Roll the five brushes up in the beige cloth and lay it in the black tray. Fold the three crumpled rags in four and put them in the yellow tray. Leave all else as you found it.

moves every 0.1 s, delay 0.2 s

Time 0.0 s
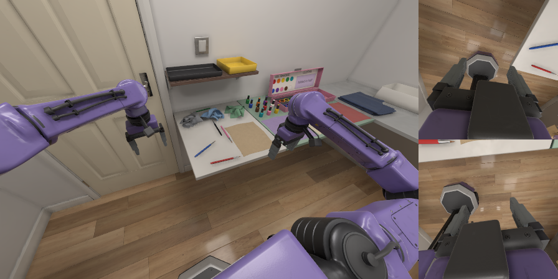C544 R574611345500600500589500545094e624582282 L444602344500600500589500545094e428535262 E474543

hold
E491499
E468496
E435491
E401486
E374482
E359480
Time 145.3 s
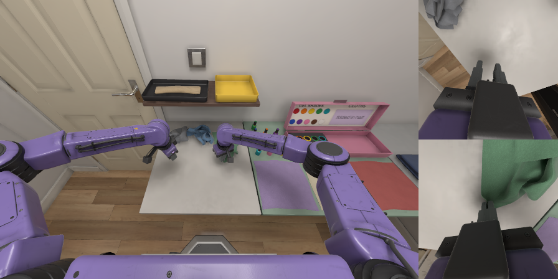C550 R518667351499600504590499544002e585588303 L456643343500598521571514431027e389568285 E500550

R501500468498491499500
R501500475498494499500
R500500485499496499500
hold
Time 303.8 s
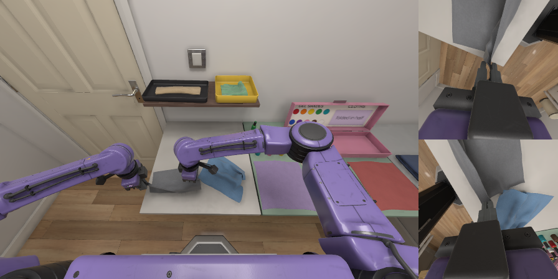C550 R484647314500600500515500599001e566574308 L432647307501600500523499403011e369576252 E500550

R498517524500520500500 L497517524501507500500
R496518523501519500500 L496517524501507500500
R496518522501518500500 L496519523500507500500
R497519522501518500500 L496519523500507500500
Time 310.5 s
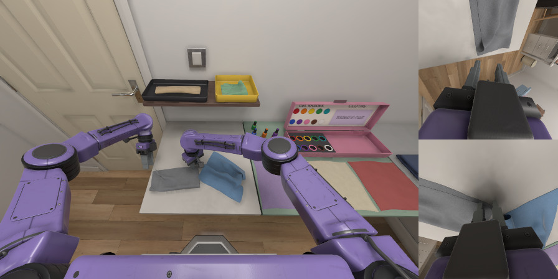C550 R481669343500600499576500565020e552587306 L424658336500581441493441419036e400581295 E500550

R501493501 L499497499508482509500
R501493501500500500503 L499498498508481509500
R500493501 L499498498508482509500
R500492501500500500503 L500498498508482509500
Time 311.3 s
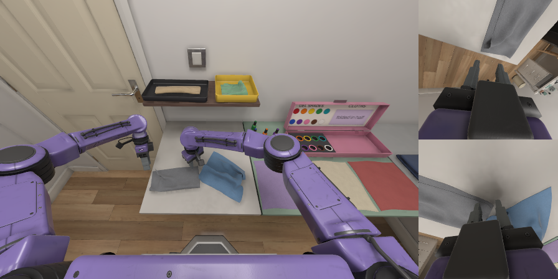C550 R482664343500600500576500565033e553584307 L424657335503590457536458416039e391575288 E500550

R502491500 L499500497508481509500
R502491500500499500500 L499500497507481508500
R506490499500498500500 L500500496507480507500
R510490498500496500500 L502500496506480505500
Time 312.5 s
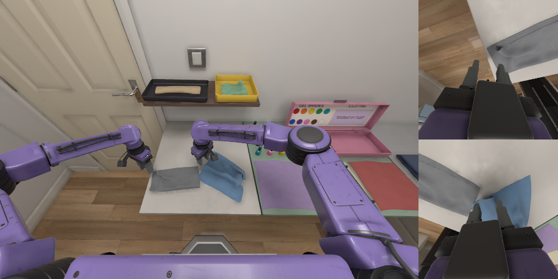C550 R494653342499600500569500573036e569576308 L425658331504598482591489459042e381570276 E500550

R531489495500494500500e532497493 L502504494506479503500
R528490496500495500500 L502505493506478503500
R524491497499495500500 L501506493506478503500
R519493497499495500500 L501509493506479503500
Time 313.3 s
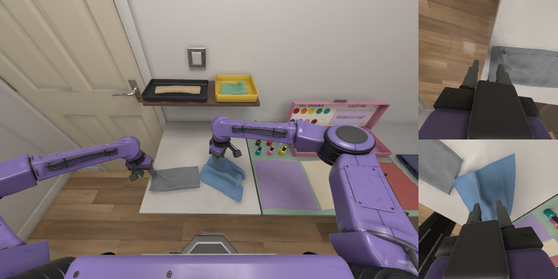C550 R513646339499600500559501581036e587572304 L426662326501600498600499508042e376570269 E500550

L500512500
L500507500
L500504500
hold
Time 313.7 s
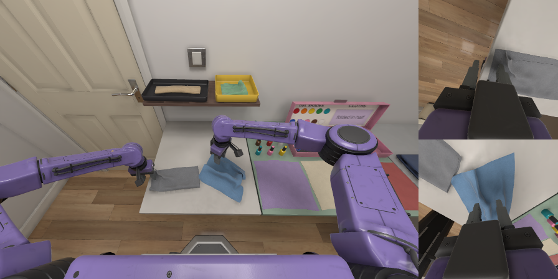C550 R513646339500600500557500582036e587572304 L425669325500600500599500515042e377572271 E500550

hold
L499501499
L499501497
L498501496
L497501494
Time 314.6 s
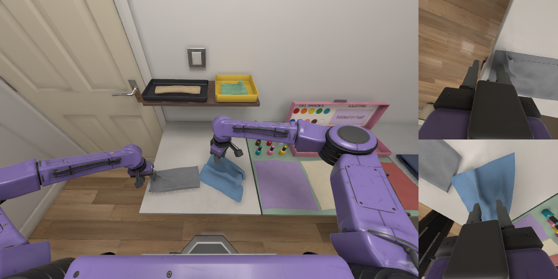C550 R513646339500600500557501582036e587572304 L425670324500600501599500515042e376572270 E500550

hold
L499501498
hold
hold
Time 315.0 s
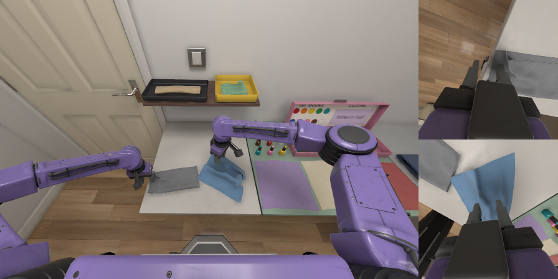C550 R513646339500600500557501582036e587572304 L424670323500600501599500515042e376572268 E500550

hold
L499497499
L500493500500500500497
L500487500500498500500
L501484502500495500496
L503485507500489500500
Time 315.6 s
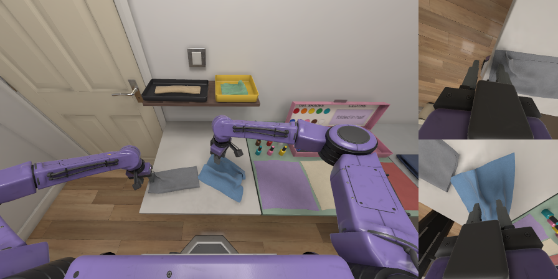C550 R513646339500600500557501582036e587572304 L424669322500600500599500515039e375572267 E500550

L505488512499485500497
L507492518499483500500e509497516
L509495520499485500500
L508497518500488500500
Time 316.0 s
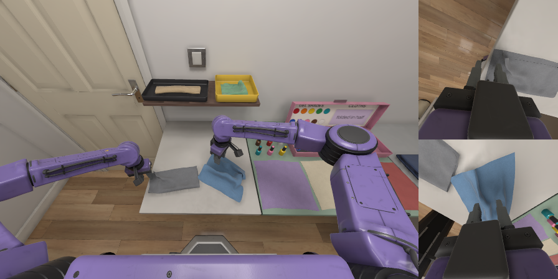C550 R513646339500600500557500582036e587572304 L425664324500600500597500526032e376570268 E500550

L506498514501491500500
L504499508
hold
hold
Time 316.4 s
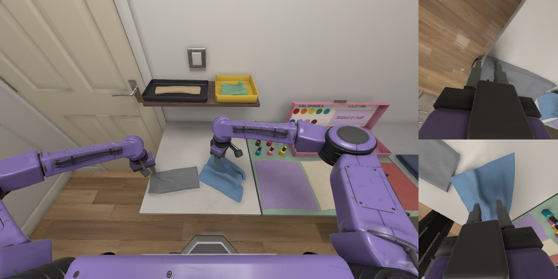C550 R513646339500600500557501582036e587573304 L427663330500600500591500541032e379570273 E500550

hold
L500505504500500500496
L501509507
L502512509499499500500
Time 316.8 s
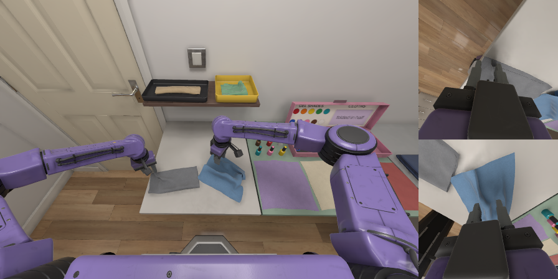C550 R513646339500600500557501582036e587573304 L428663331500600500591500543032e380570274 E500550

L502512508499499500496
L501512505
L500510502
L500506501
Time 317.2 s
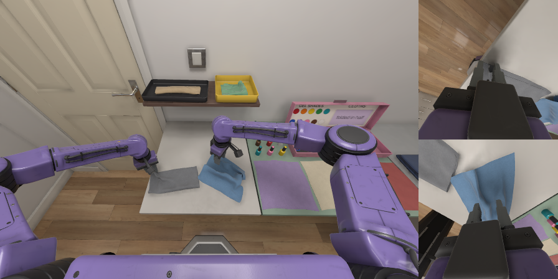C550 R513646339500600500557501582036e587573304 L428667334500600499590500543024e382570277 E500550

hold
L500501500
hold
hold
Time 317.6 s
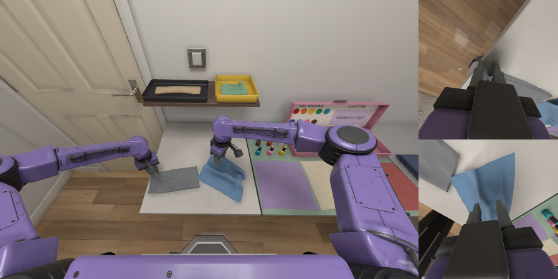C550 R513646339500600500557501582036e587573304 L428669335500600499590500543024e383571279 E500550

L500500500501500500496
hold
L500500500500500500496
hold
L500500500500500500496
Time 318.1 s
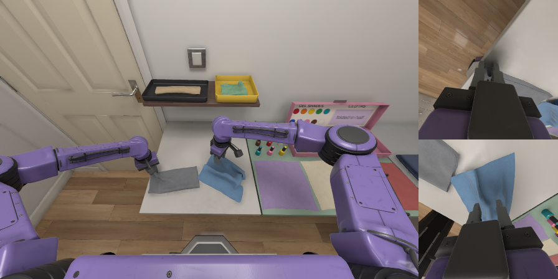C550 R513646339500600500557501582036e587573304 L428669335500600500590500543015e383571279 E500550

hold
L500499500500500500497
hold
L500500500500500500497
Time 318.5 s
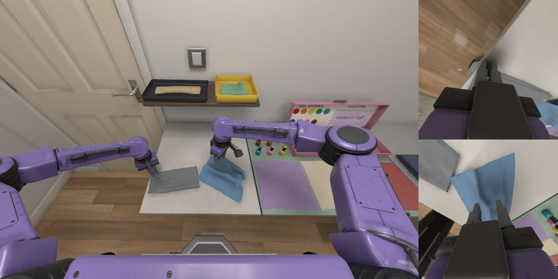C550 R513646339500600500557501582036e587573304 L428669335500600500590500543006e383571279 E500550

hold
hold
hold
hold
hold
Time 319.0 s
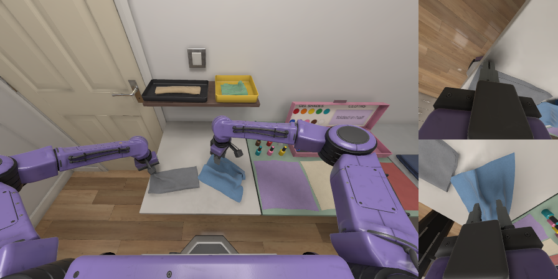C550 R513646339500600500557501582036e587573304 L428669335500600500590500543002e383571279 E500550

L499497499500500498500
L499494499500499496500
L497491499500498492500
L495490498500497489500
L493491497499495486500
L492494496499494483500
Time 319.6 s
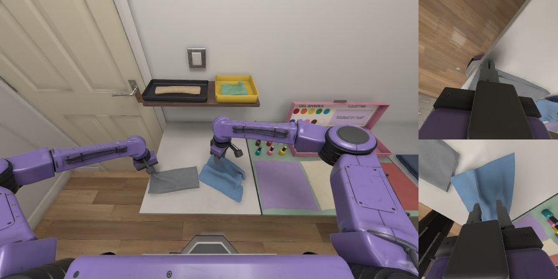C550 R513646339500600500557501582036e587573304 L427668334506600500589495545002e380572275 E500550

L492498496499494482500
L492501495499494482500
L493502496499495485500
L494502497499496489500
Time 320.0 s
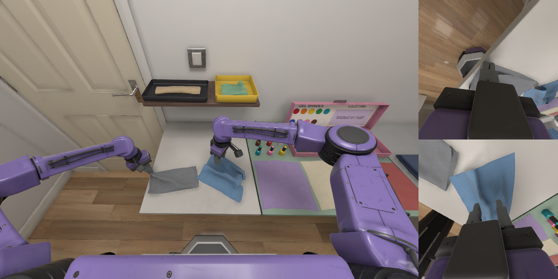C550 R513646339500600500557501582036e587573304 L425666333523597500585480550002e376573269 E500550

L496502498
hold
hold
hold
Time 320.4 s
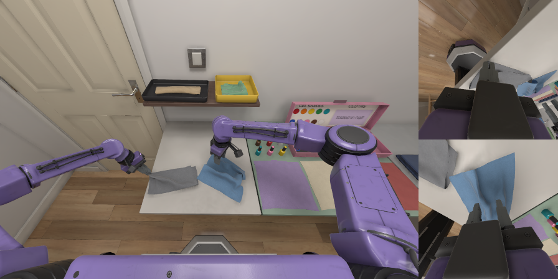C550 R513646339500600500557501582036e587573304 L423666332537593500578469554002e374575264 E500550

L500500500500500500510
L500499500
Le500502498
L501499500
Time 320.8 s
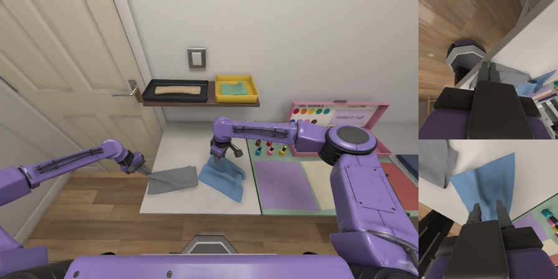C550 R513646339500600500557501582036e587573304 L423666332537593500578469554012e374576264 E500550

L501499500500500500512
hold
L500499500
hold
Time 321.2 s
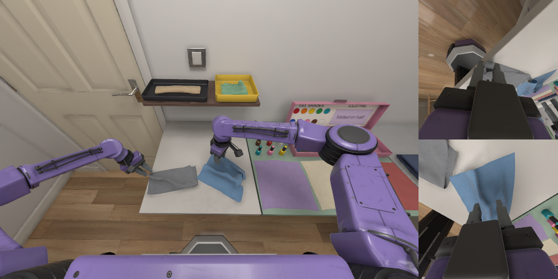C550 R513646339500600500557501582036e587572304 L423666332537593500578469554024e373575264 E500550

hold
R493502500500501500496 L499497500500502501500
R485505499500503500493 L497494499501503503506
R473509498500506500493e475505508 L496490498502505505500
R465512498500508500493e468508509 L495489496502506507505
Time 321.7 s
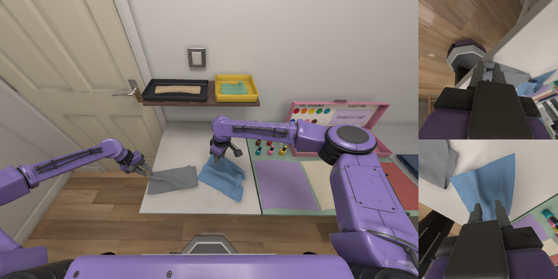C550 R512646339500600500557501582029e587572304 L423665332537593500579469553024e373575263 E500550

R460514497500509500493e465509509 L496490495502507507500
R459515497501509500493e462509507 L496492494502507508500
R459516496501509500494e462510505 L498496492502509509500
R459516496501509500494 L499499489502510510500
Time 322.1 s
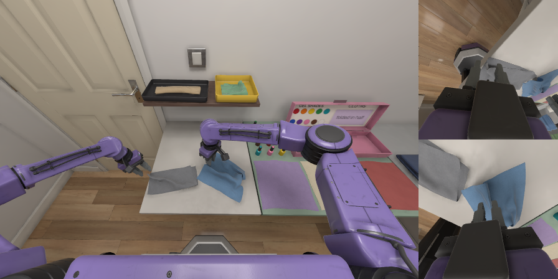C550 R501651338500600499565501576015e577575307 L421662331529596500584474547035e373574262 E500550

R458516496501509500500 L501502486502511511500
R458515495500509501500 L503503482502512511500
R459516495500509501500e459511497 L505505480501512512500
R461518495501509501497e462514494 L505507478501512512500e501502499
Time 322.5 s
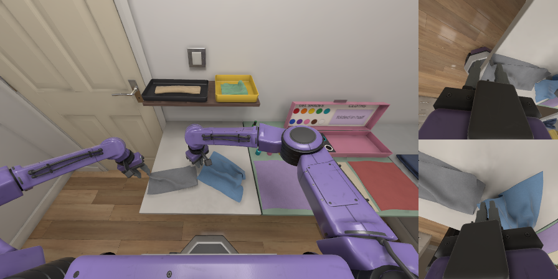C550 R486656337501600500573500569008e563578308 L421661327518598500592484536035e372573261 E500550

R466524496501509500500e464519492 L505512480501512511500
R472528498501508500500 L503517483501510509500
R482526499 L501518489501507506500
R491520500 L500516495
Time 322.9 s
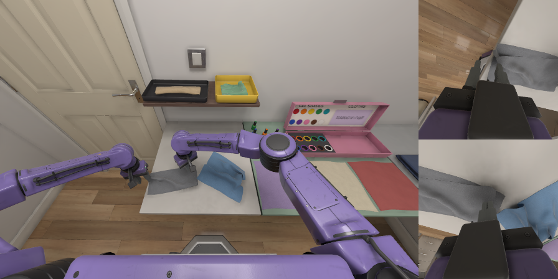C550 R473664335501600499580500561000e549583306 L423665320504600500598496522035e372574261 E500550

R497513500 L500511498
R500508500 L500507500
L501503500
hold
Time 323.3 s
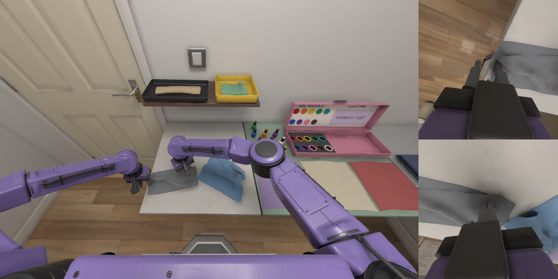C550 R470670335501600500581500558000e543587304 L423670318500600500598500517035e373575263 E500550

hold
hold
R502501500
R503501500
R505501500
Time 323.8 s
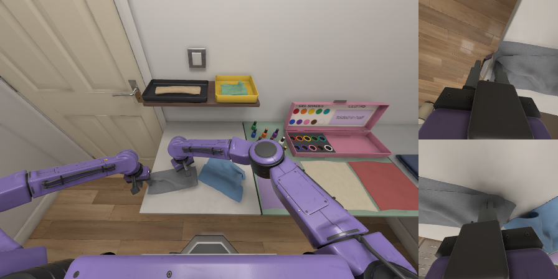C550 R470671335500600500581500558000e543588304 L423670318500600500598500518034e373575263 E500550

R507500500
R509500500
R509501500
R508501500
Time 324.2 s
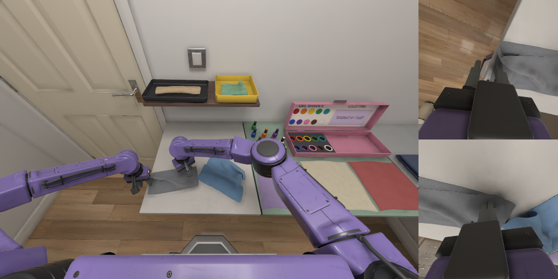C550 R472671335500600500581500558000e544587305 L423670318500600500598500518035e373575263 E500550

R508501500
R509500500
R509501499
R508501500
